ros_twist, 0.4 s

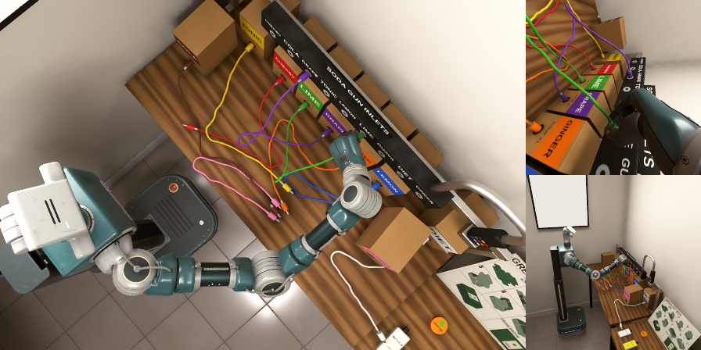R 697 -261 278, 66 3 -75, -4 100 0, 5, tips 15 32 124, 16 62 125, 6 43 74, -10 41 66, -21 39 60. Base. Camera 391 -239 1338, 6 6 -100, 77 -63 1

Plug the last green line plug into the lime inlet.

twist: {linear: {x: 0.013, y: -0.001, z: 0.004}, angular: {x: 0.00, y: 0.00, z: 0.00}}
gripper: {position: 0.000}
thumb: {thumb_x: 0.001, thumb_y: 0.017, thumb_z: -0.003}
index: {index_x: 0.001, index_y: -0.017, index_z: -0.003}
middle: {middle_x: 0.000, middle_y: 0.000, middle_z: 0.000}
ring: {ring_x: 0.000, ring_y: 0.000, ring_z: 0.000}
little: {little_x: 0.000, little_y: 0.000, little_z: 0.000}
cmd_vel: {linear: {x: 0.000, y: 0.000}, angular: {z: 0.000}}
